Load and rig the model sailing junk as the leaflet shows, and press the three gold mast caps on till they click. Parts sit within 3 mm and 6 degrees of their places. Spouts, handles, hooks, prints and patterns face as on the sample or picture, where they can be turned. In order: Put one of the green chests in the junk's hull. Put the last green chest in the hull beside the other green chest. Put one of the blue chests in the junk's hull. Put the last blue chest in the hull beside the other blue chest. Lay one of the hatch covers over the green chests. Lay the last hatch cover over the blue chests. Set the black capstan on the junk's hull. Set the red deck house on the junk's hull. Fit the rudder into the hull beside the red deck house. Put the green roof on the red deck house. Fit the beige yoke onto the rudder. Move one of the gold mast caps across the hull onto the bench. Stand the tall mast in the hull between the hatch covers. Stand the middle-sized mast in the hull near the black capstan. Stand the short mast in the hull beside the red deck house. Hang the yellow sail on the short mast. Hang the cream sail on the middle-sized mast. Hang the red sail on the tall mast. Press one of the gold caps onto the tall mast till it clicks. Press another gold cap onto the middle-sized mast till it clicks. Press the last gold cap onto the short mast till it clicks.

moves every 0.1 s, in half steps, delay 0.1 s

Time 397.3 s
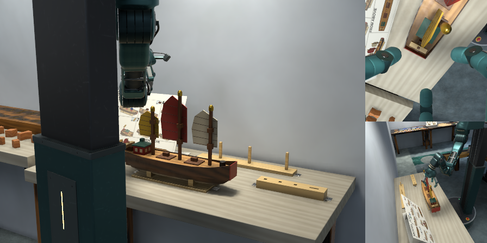C514 R463583687500600500452500412070t500457653i537522653m463522652e461577630

hold
hold
hold
hold
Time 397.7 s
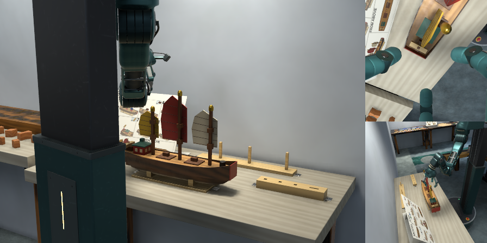C514 R463583687500600500452500412070t500457653i537522653m463522652e461577630

done
